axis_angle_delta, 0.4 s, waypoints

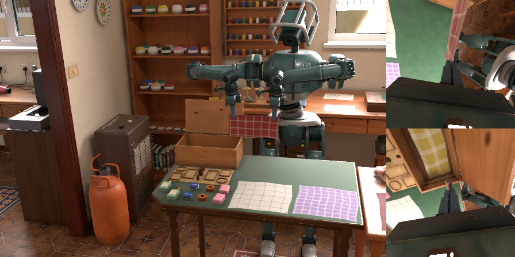R 302 -292 1032, -17 3 -98, -98 6 17, 2. L 316 -88 1033, -18 -6 -98, -98 6 18, 2. Base. Camera 2380 10 1740, -91 -23 -35, -22 97 -5

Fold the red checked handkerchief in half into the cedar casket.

right position: -1.6 -7.6 0.6; rotation: -0.31 0.92 0.24 3.4; gripper: 0.2
left position: -1.8 -7.8 0.6; rotation: 0.01 0.97 0.24 3.2; gripper: 0.1
base: 0.0 0.0 0.0
